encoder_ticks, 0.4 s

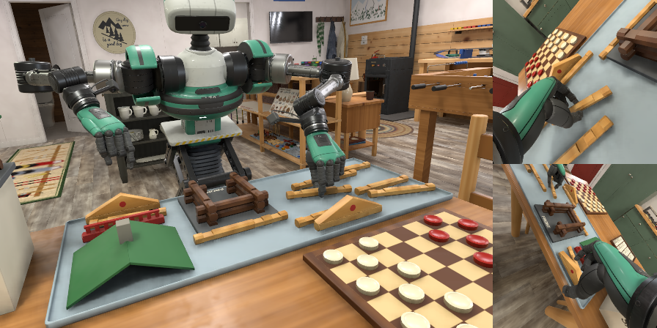R joints 89 105 -74 129 102 -52 -12, 424 -325 119, 0 0 -100, 82 57 0, 41, tips 15 8 124, 15 85 125, 6 44 74, -10 40 66, -21 39 59. L joints 96 42 -93 96 54 -57 53, 625 107 23, 1 0 -100, -97 22 -1, 5, tips 15 -32 124, 16 -60 126, 6 -44 72, -10 -40 64, -21 -39 58. Torso joints 152. Base. Camera 1216 -326 340, -88 36 -32, 40 91 -6
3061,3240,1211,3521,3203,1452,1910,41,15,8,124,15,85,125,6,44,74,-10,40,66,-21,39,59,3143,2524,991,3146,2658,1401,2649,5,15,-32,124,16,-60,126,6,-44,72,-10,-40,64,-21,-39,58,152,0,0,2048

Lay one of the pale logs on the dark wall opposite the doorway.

3060,3240,1208,3519,3203,1454,1908,41,15,8,124,15,85,125,6,44,74,-10,40,65,-22,39,59,3199,2464,1013,3139,2695,1320,2689,0,16,-40,122,17,-52,123,6,-44,68,-10,-40,60,-21,-40,55,153,0,0,2048
